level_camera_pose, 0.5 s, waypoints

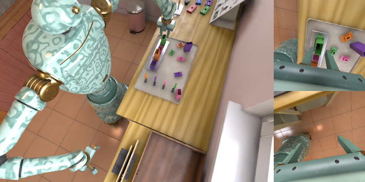R -326 902 -58, 0 100 0, -45 0 -90, 110. L 138 797 731, 1 100 -1, 90 -1 -43, 36. Base. Camera 1696, -7 93 36, 100 7 0
R419726235500600500455500410110 L535699433501600499590499457036 B500500500

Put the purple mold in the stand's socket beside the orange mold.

R419725235 L548696428499600500568500427039
